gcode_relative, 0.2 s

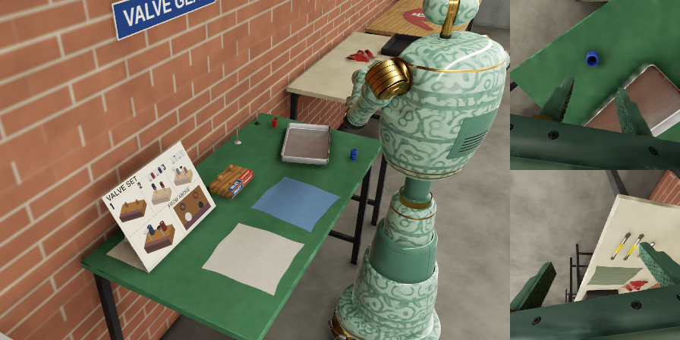R 487 -597 293, 40 -28 -87, 57 82 0, 110. L 412 -47 194, 0 0 -100, 25 97 0, 55. Base. Camera -946 1328 1151, 72 -44 -54, -53 -85 0

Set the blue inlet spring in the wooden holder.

T1 G91 G1 X-0.8 Y0.2 Z-18.9
T2 G91 G1 X0.2 Y-0.1 Z-19.7
